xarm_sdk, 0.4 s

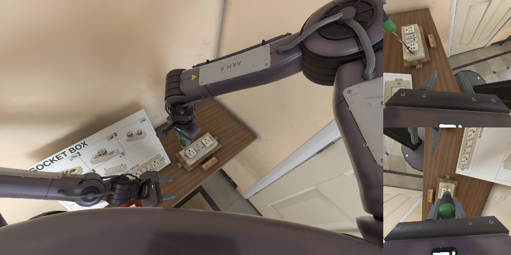R 434 57 211, 0 0 -100, 56 83 1, 29. L 275 97 112, 25 -62 -74, -94 -34 -4, 49. Base. Head 4 57. Camera 126 8 771, 55 4 -84, 7 -100 0
right.set_servo_cartesian([434.2, 57.2, 210.5, 179.7, 0.0, 145.8])
right.set_gripper_position(222)
left.set_servo_cartesian([275.4, 96.6, 111.7, -177.2, -41.8, -72.2])
left.set_gripper_position(382)
base.move(0.0, 0.0, 0.0)
head.move(4.0, 56.6)

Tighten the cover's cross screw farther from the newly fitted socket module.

right.set_servo_cartesian([435.2, 57.8, 210.9, 180.0, 0.0, 198.8])
right.set_gripper_position(0)
left.set_servo_cartesian([275.2, 96.4, 111.8, -177.2, -41.8, -72.2])
